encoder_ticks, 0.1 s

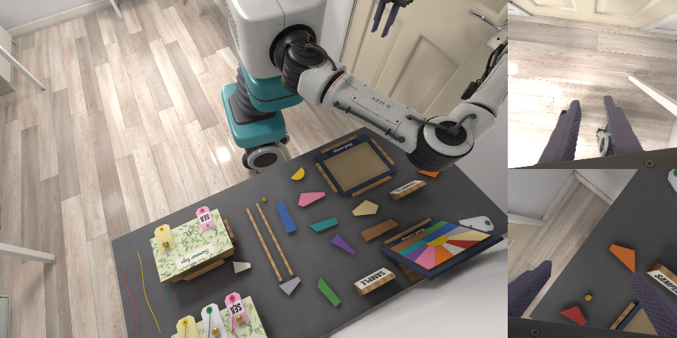R joints 83 61 -80 92 -97 94 -97, 496 -379 931, 4 -6 -100, -78 -62 0, 116. L joints 86 25 -80 87 86 -98 86, 500 104 948, 0 0 -100, 42 -91 0, 34. Torso joints 360. Base. Camera -146 -680 1598, 5 47 -88, 96 -25 -9
2997,2738,1135,3097,941,3114,939,116,3025,2333,1135,3034,3024,936,3026,34,360,0,0,2048

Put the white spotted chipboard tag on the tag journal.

2976,2786,1136,3051,916,3097,1016,114,3025,2332,1135,3033,3024,936,3026,34,360,0,0,2048
